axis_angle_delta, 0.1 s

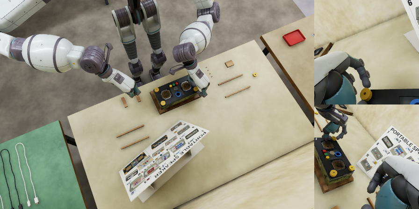R 438 -237 193, -1 0 -100, 83 55 0, 15, tips 24 34 133, 26 83 135, 9 55 92. L 534 103 75, 3 1 -100, -87 -49 -2, 10, tips 15 -37 133, 36 -79 136, 8 -55 90. Base. Camera 861 -262 1185, -29 12 -95, 41 91 -1

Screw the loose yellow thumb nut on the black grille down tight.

right position: 0.0 0.0 0.0; gripper: 1.4; thumb: 0.0 0.0 0.0; index: 0.1 0.0 0.0; middle: 0.0 0.0 0.0
left position: 0.0 0.0 0.0; gripper: 1.4; thumb: 0.9 0.2 -0.1; index: -1.0 -0.1 -0.1; middle: 0.0 0.0 -0.1
base: 0.0 0.0 0.0
